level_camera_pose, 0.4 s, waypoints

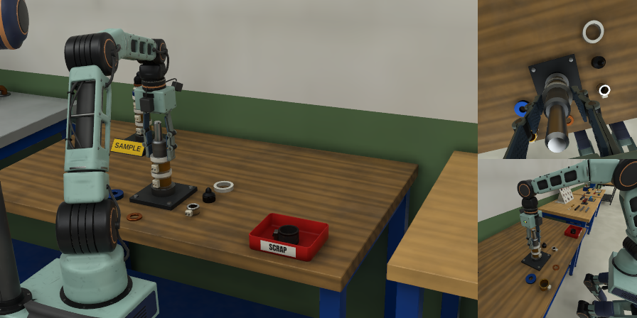R -245 678 1737, 0 100 0, 89 0 -46, 57. Base. Camera 818, -2 38 93, 100 4 0
R439670684500600500589500454057 B500500500

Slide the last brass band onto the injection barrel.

R439670684500600500589500454076
